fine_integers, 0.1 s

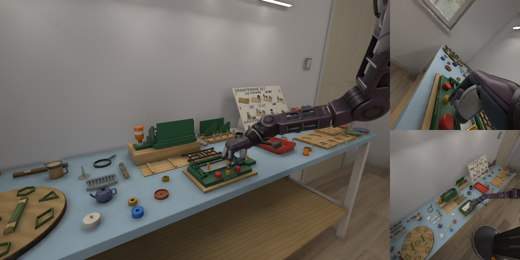R 412 -151 47, 23 27 -94, 62 70 35, 0, tips 18 37 67, 15 38 104, 5 37 62, -8 34 55, -19 32 51. Base. Camera 175 391 355, 55 -79 -29, -82 -57 -1
41221,-15101,4654,10440,27808,5088,0,1798,3703,6736,1505,3817,10396,511,3680,6235,-826,3386,5524,-1896,3233,5055,0,0,0

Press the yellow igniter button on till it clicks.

41186,-15095,4595,10431,27826,5029,0,1798,3731,6728,1398,4081,10481,513,3679,6225,-824,3392,5522,-1871,3237,5095,-4,3,0
